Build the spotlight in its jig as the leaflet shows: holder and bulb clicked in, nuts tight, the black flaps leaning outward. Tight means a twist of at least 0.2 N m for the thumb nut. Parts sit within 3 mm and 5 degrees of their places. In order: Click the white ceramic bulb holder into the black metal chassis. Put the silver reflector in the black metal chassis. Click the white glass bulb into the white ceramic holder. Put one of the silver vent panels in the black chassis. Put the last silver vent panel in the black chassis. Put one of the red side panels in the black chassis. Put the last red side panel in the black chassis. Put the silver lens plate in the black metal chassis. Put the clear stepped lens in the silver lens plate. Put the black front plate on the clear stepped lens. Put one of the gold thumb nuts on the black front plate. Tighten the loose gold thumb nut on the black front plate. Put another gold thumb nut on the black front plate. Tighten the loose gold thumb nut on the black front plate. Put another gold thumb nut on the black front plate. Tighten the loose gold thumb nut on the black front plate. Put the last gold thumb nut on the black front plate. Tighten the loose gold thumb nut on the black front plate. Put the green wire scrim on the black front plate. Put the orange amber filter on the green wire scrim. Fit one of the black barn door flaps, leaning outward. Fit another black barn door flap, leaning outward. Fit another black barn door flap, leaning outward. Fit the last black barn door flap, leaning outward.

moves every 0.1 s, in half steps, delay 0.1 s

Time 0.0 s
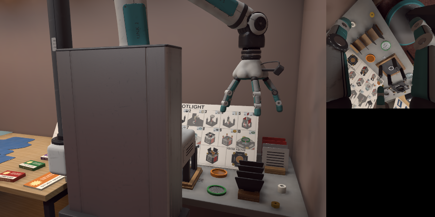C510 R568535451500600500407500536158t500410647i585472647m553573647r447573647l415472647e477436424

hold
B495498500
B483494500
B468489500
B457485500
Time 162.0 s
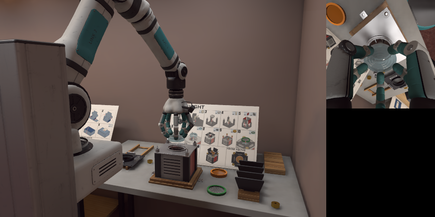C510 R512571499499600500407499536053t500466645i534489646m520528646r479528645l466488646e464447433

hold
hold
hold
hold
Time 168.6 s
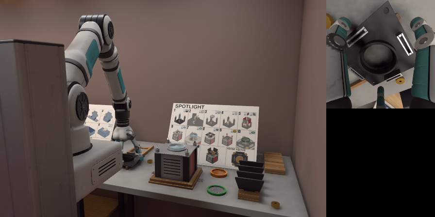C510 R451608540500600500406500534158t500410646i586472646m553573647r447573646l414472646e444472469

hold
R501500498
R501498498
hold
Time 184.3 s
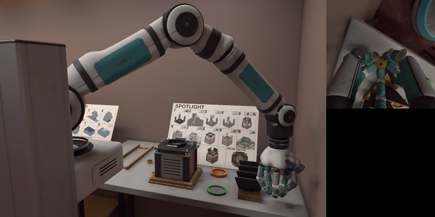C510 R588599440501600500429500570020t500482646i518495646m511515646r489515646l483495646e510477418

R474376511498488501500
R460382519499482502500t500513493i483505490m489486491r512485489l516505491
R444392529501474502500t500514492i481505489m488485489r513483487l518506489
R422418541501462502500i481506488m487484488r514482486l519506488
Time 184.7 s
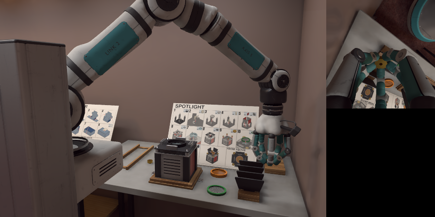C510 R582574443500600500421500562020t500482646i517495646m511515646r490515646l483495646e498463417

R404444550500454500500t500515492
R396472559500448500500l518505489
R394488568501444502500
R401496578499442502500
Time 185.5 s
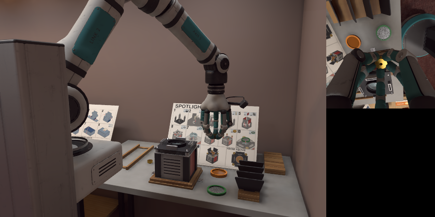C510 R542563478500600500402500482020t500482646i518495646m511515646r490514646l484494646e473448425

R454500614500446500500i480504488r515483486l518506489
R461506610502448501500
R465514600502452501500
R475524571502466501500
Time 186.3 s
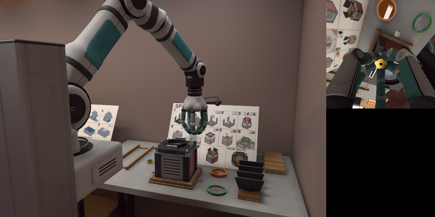C510 R531570508500600500421500439020t500482646i517494646m511514646r490515646l484495646e474456441

hold
Rr511487491
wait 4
R501498498
hold
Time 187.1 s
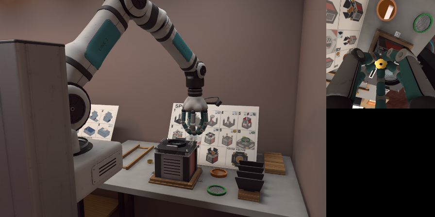C510 R532570508500600500421500439020t500482646i518494646m512515646r490515646l483495646e474456441

hold
hold
R498508499
R498518501
R500522500
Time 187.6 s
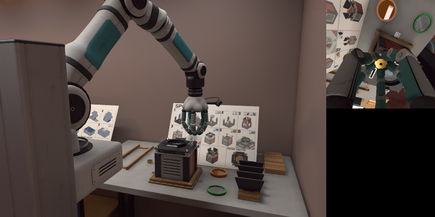C510 R532571508500600500421500439020t500482646i518494646m512515646r490515646l483495646e475457441

R499518498
R499514498
R499510498
R499506498
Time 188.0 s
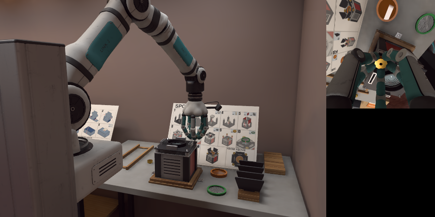C510 R532575508500600500421500439020t500482646i518494646m512515646r490515646l483495646e475458442

R499504498
R499504498
R499504498t501512494m490490493r512487490l512502494
Rt501512493i486505492m489489492r512486489l513503493
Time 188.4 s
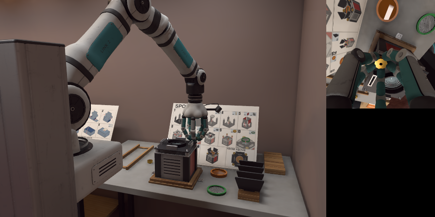C510 R532577508500600500421500439020t500482646i518494646m512515646r490515646l483495646e476458443

Rt501514492i484505491m488488491r513484488l515503492
Rt501515491i482506489m487486489r514482486l517504490
Rt501516491i481506489m486485489r515482486
R499500498500502500500t501518489i478507486m485482486r517479483l521506487
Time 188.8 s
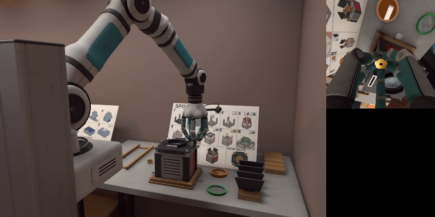C510 R532577508500600500421500439020t500483646i518495646m511515646r490515646l484494646e476458443

R499500498500516500500t501521487i474508483m483479483r519476479l524507484
R499500498500536500500t501521487i474508482m482479482
R499500498500568500500t501521487i473508482
R499500498500594500500t501521487r520476479
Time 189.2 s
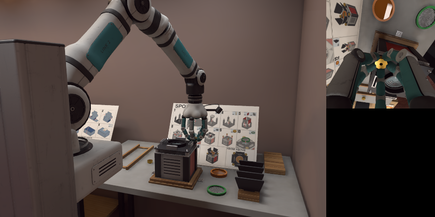C510 R532577508500600500411500455019t500483646i518495646m511515646r490514646l484494646e476458443

R499500496500606500500t501521487m482478482l524508484
R499500496500608500500t501521486i473507482r520476478
R499500498500610500500t501521486
R499500498500610500500t501521486m482479482
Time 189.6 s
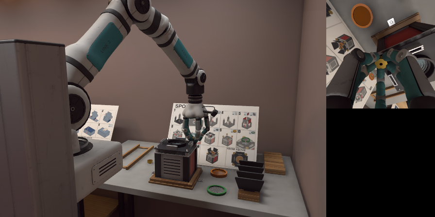C510 R532577508500600500405500530019t500483646i518495646m511515646r490514646l484495646e476458443

R499498498500610500500t501521487
R498498499500608500500t501521487
R498498499502608499500t502521487
R498498499502606499500t502521486r520477478
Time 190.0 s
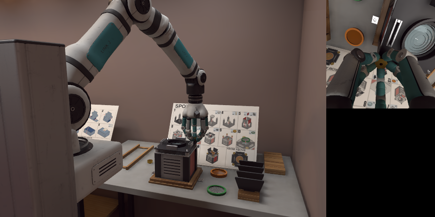C510 R532577508500600500465500594019t500483646i518495646m511515646r490514646l484495646e476458443

R498498499500606500500t502521486l523508484
R498498499501604502500t502521486
R498498501502604499500t502521487
R498498501502604499500t502521487
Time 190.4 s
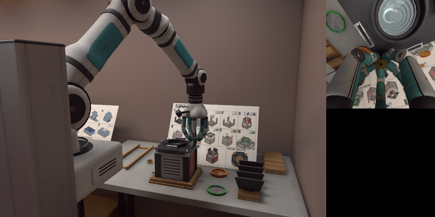C510 R532577507500600500541500591019t500483646i517495646m511515646r490514646l484495646e476458443

R498498501500604500500t502521487l523507485
R498498501500606500500t502521487
R498498501502606499500t502521487
R500498500502604499500t502521487
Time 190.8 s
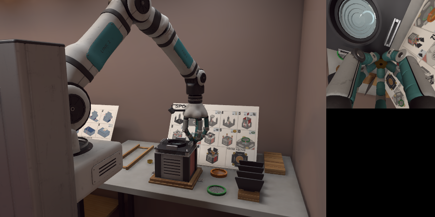C510 R532577507500600500589500546019t500483646i517495646m511515646r490514646l484495646e476458443

R500498500502604499500t502521487
R500498500500604500500t502521487
R500498500500604500500t502521487
R500498500502604499500t502521487
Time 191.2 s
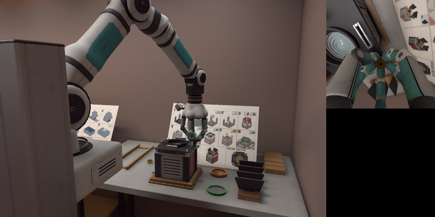C510 R532577507500600500593500462019t500483646i517495646m511515646r490514646l484495646e476458443

R500498500502604499500t502521487r521476478
R500498500500604500500t502521486
R502498499500604500500t502521486m481478481
R502498499502604499500t502521486
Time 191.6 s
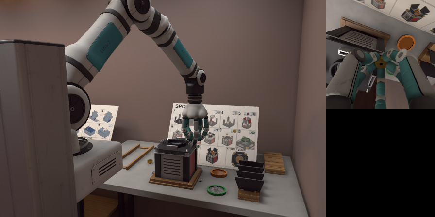C510 R532577508500600500540500408019t500483646i517495646m511515646r490514646l484495646e476459443

R501496498502606499500t502521486
R501496498500606500500t502521487m482479482
R501498498500604500500t502521486m481478481
R499498498499580498500t502521486
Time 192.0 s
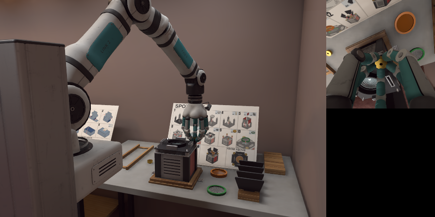C510 R532577508500600500465500406019t500483646i517495646m511515646r490514646l484495646e476458443

R499496498500540500500t502521486
R501496498500512500500t502521487l522507486
Rt502519488i475506484m483480483r519478480l520506488
Rt502521487i473507482m481478481r521476478l522507486
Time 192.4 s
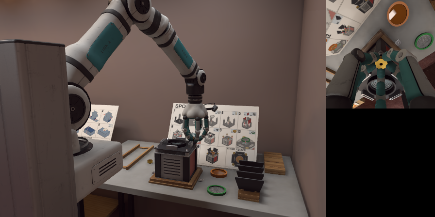C510 R532577508500600500448500415019t500483646i517495646m511515646r490515646l484495646e476458443

Rt501511494i485504492m490488492r512487490l512504494
R499498498500498500500t500501500i500501500m500499500r500499500l501500500
R499498498500496500500t500499500i501500500m500501500r500501500l499500500
R499498498500496500500
R499500498500490500500t500500499i500500499m500500499r500500499l500500499
R499500498500480500500t500499499i500500499m500500499r500500499l500500499
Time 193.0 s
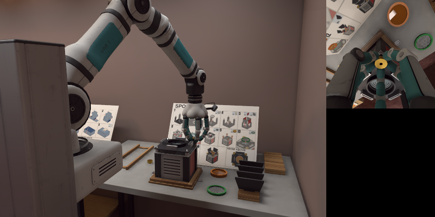C510 R532577508500600500450500413024t500481646i519495646m512517646r489516647l482494647e476458443

R499498496500458500500t500497499i503499499m502502499r499502499l497499499
R499498496500426500500i503498500
R499498498500402500500r499502500
R499498498500396500500t500499501m500501501l498499501
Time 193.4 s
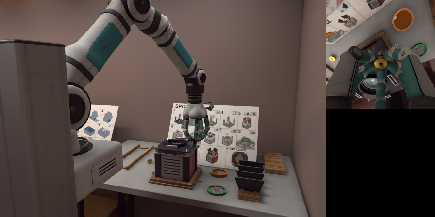C510 R532577508500600500480500402027t500478645i521494646m513518645r488517646l480494646e476458443

R499498498500396500500t500499501r499501501
R499498498500394500500t500499501m500501501l498499501
R499498498500394500500
R499498498500394500500t500499500l499500500
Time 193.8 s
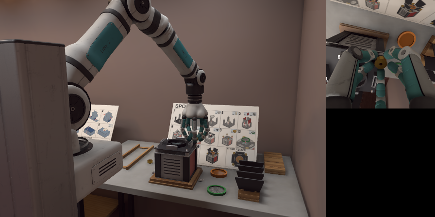C510 R532577508500600500554499416030t500477646i522493646m514519646r487519647l478493646e476458443

R501498498500396500500r499500500
R501498498500396500500
R499498498500394500500
R499496498500394500500
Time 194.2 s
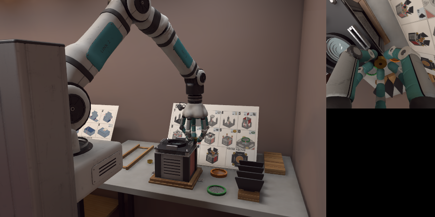C510 R532577508501600500598499478031t500476646i522493646m514519646r486519647l477493646e476458443

R499496498500396500500
R499498498500396500500
R499500498498394501500
R499500498498394501500
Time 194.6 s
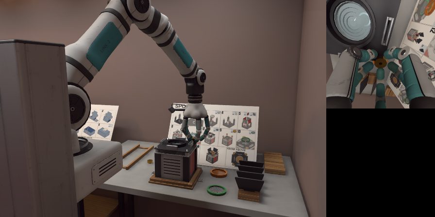C510 R532577508500600500579499561031t500476646i522493646m514519646r486519647l477493646e476458443

R498498499500394500500
R498496499500396500500
R499496498500396500500
R499498498500394500500
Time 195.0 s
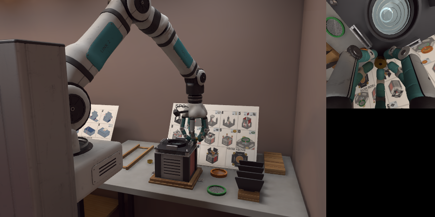C510 R532576508500600500514500599031t500476646i522493646m514519646r486519647l477493646e476458443

R499500498500394500500
R499498498500396500500
R499498498500396500500
R499498498500394500500
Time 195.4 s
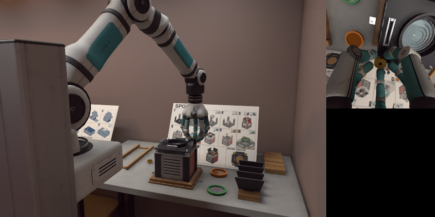C510 R532577508500600500448500586031t500476646i522493646m514519646r486519647l477493646e476458443

R499498498500394500500
R499498498500394500500
R499498498500396500500
R499498498500396500500
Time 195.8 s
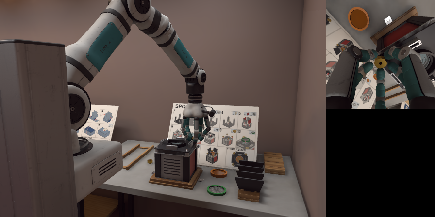C510 R532577508499600500401499515031t500476646i522493646m514519646r486519647l477493646e476458443

R499498498500394500500
R499498498500394500500
R499498498500422500500
R499498496500464500500
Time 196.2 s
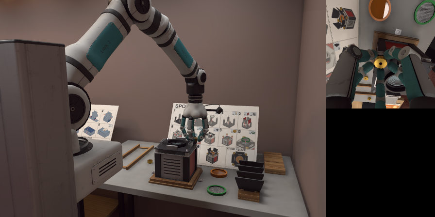C510 R532576508500600499418499443031t500476646i522493646m514519646r486519647l477493646e476458443

hold
R499498498
hold
hold
Rt500501500i499500501m499499500r502498500l502501500
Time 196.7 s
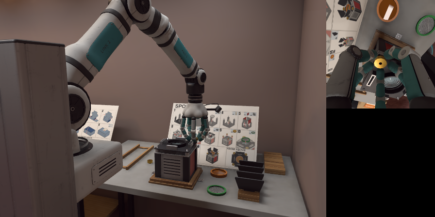C510 R532576508500600499423499436031t500476646i522493646m514519646r486519647l477493646e476458443

R499498498502502499500t500504500i497501501m497496500r503496500l504501500
Ri496501500r503496500l504501500
R499498498500506500500t500504500i495501500m497496500r504496500l505501500
R499498498500514500500t500504500i495501500m497496500r504495500l505502500
R499498498500528500500t500499500i499500500m500499500r501498499l501500500
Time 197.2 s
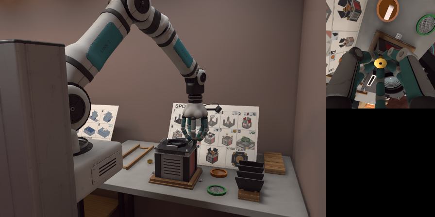C510 R532576508500600500420500439023t500480647i519494647m511516647r489516648l481494647e476458443

R499498498500560500500t500507496i489504493m493490493r507489492l511503493
R499500498500588500500t500515491i478508486m486482486r513481485l521506486
R499498498500602500500t500521487i472510479m482477480r517475479l528509480
R499496498500604500500t500520488i473509480m483478481
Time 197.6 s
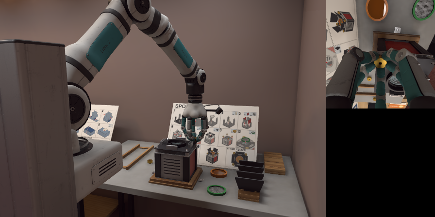C510 R532577508500600500403500475020t500481646i518494646m511514646r490514646l483494646e476458443

R499496498500606500500i474508482r515476481
R499496498500606500500i474508482
R499496498500606500500
R499496498500606500500
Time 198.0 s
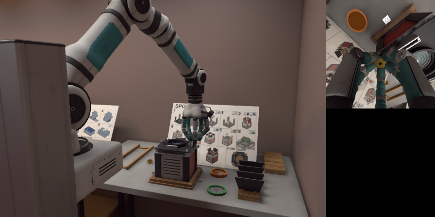C510 R532577508499600500418500558019t500482646i517495646m510513646r491514646l483494646e476458443

R499496498500604500500
R499496496500604500500
R499496496500606500500
R499496496500606500500
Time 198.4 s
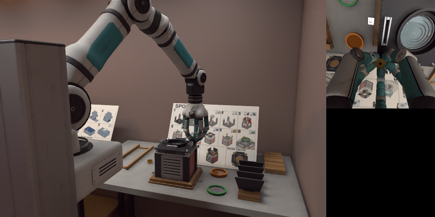C510 R532577508500600500482500598019t500482645i517495646m510514646r490514646l483494646e476458443

R499496496500606500500
R499496496500606500500
R499496498500606500500
R498496499500604500500
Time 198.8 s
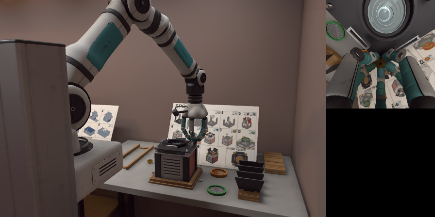C510 R532577508500600500549500587019t500482645i517495646m510514646r490514646l483494646e476458443

R498496499500604500500
R498496499502606499500i474506482r514475481l526510481
R498496499502606499500
R498496499500606500500
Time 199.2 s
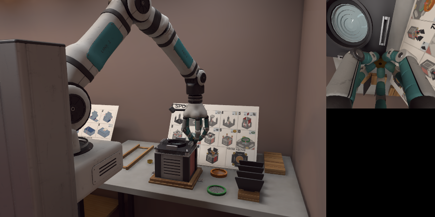C510 R532577508500600500598500519019t500482645i517495646m510514646r490514646l483494646e476458443

R498496499500604500500
R498496499502604499500
R498496499502606499500
R498496499500606500500
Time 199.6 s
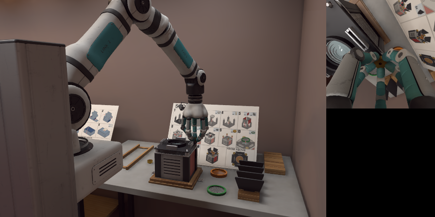C510 R532577507500600500588499453019t500482645i517495646m510514646r490514646l483494646e476458443

R498496499500606500500
R498496499502606499500
R498496501502604499500
R498496501500604500500
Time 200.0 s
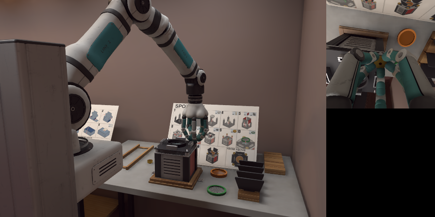C510 R532577507500600500529500404019t500482645i517495646m510513646r490514646l483494646e476458443

R498496501500606500500
R498496501502596499500
R498496501502558499500
hold
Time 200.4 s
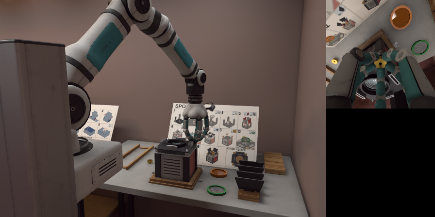C510 R532577507500600500457500410019t500482645i517495646m510513646r490514646l483494646e476458443

hold
R500496500500500500500t500518489i475506483m484480483r514476482l525509483
Rt500509495i487503493m492490493r506487493l513505493
R498496501500498500500t500499500i500500501m500499500r500499500l501500500
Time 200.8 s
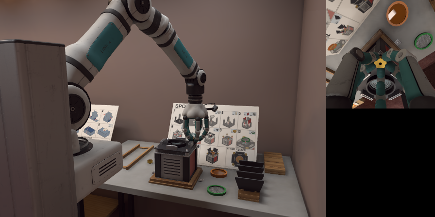C510 R532577507500600500448499414019t500482645i517495646m510514646r490514646l483494646e476458443

R498496501500496500500i501500500m501500500r500501500l499500500
R500496500500492500500
R499498498502484499500t500499500i500500499m500500499r500500499l499500499
R499498498502472499500i500499499m500500499r499500499
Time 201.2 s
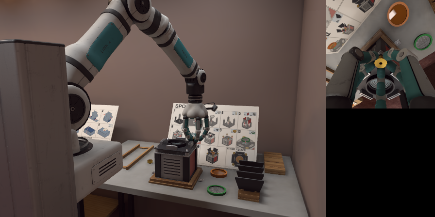C510 R532577508500600499452499412023t500480646i520495647m512516647r489516647l481494646e476458443

R499498498500442500500t500498500i501498499m501501499r499501499l498499500
R499498498499412498500r499501499l498499500
R499498498500398500500r499501500
R499498498500396500500i501500500
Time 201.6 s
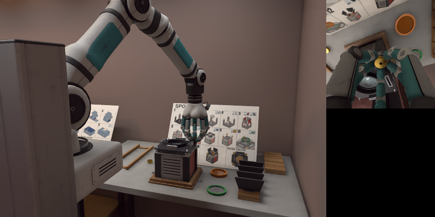C510 R532577508500600500499500400026t500478646i520493646m512517646r488517646l480493646e476458443

R499498498500394500500t500501500
R499498498500394500500
R499498498500394500500t500499500m501501500r499502500l499500500
R499500498500396500500t500499500
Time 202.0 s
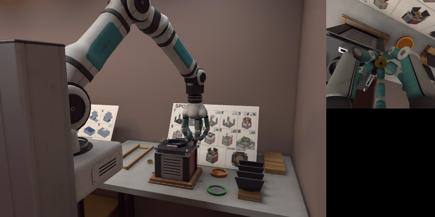C510 R532577508500600500569500428026t500479646i521493646m513517646r488517646l479493646e476458443

R499498498500396500500i501500500
R499498498500394500500t500499501i501499501m501501501
R499498498500394500500m501501501r499500501l499500501
R499498498500396500500
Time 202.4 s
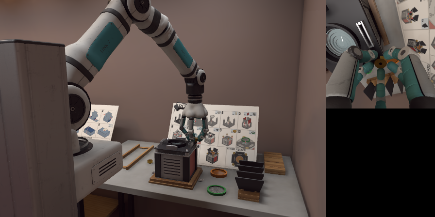C510 R532577508500600500600500498030t500477646i522493646m514518646r487519646l478493646e476458443

R499498498500396500500t500499500i501500500m500501500r499500500
R499498498500394500500
R499498498500394500500
R499498498500394500500
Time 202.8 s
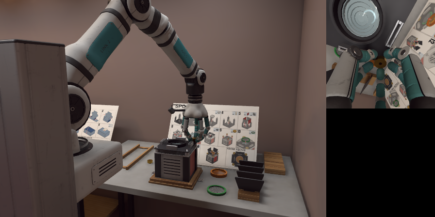C510 R532577508500600501573500568031t500476647i523493646m514519646r486519646l477493647e476458443

R499498498500394500500
R499498498500396500500
R499498498499396498500
R499498498499394498500
